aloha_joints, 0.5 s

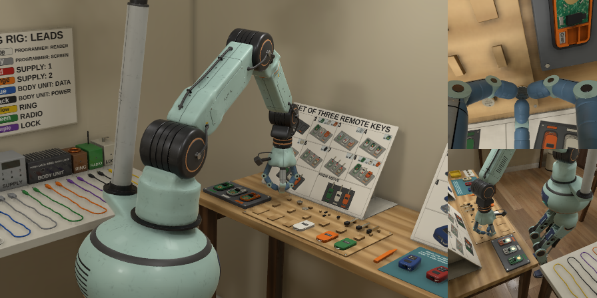R joints -35 48 84 -6 42 -27, 459 338 35, 1 0 -100, 41 91 1, 14, tips 0 -15 133, 13 7 133, -13 7 133. Torso joints 287. Base. Camera -509 -1327 770, 40 87 -30, 91 -41 2
[-0.611, 0.843, 1.460, -0.108, 0.731, -0.463, 0.10, 0.000, -0.015, 0.133, 0.013, 0.007, 0.133, -0.013, 0.007, 0.133, 0.287, 0.000, 0.000, 0.000]

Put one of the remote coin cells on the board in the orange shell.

[-0.757, 0.760, 1.674, -0.154, 0.617, 0.420, 0.00, 0.000, -0.014, 0.132, 0.010, 0.006, 0.131, -0.010, 0.005, 0.131, 0.287, 0.000, 0.000, 0.000]
